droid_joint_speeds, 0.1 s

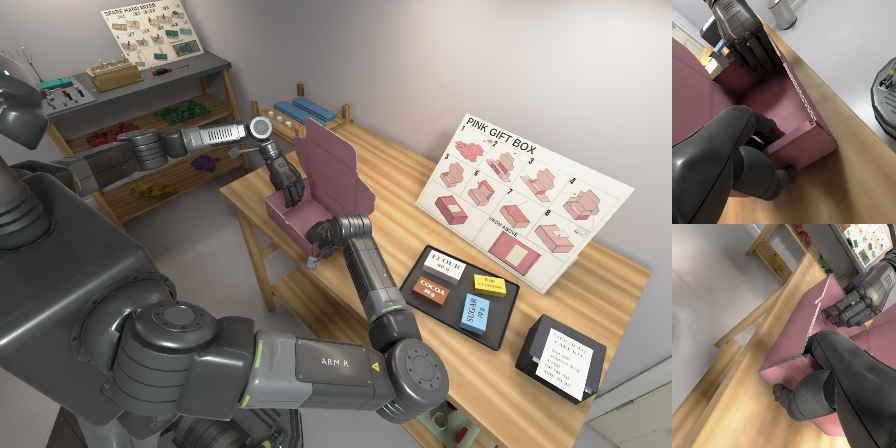R joints 54 48 -63 108 77 -56 -34, 443 -118 838, 17 0 -99, 17 99 3, 3, tips 16 42 121, 22 61 125, 4 60 124, -12 59 121, -27 58 109. L joints 74 26 -73 63 106 -77 -74, 534 99 852, 0 0 -100, 23 97 0, 16, tips 15 -36 123, 21 -66 125, 4 -68 124, -13 -68 121, -28 -66 109. Torso joints 276. Base. Camera 12 -473 1530, 56 41 -72, 58 -81 0

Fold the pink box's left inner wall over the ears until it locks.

[0.00, 0.00, 0.00, 0.00, 0.00, 0.00, 0.00, 1.00, 0.000, 0.000, 0.000, 0.000, 0.000, 0.000, 0.000, 0.000, 0.000, 0.000, 0.000, 0.000, 0.000, 0.000, 0.000, 0.00, 0.00, 0.00, 0.00, 0.00, 0.00, 0.00, 1.00, 0.000, 0.000, 0.000, 0.006, 0.012, -0.002, 0.000, 0.000, 0.000, 0.009, 0.013, -0.006, 0.000, 0.000, 0.000, 0.000, 0.000, 0.000, 0.00]
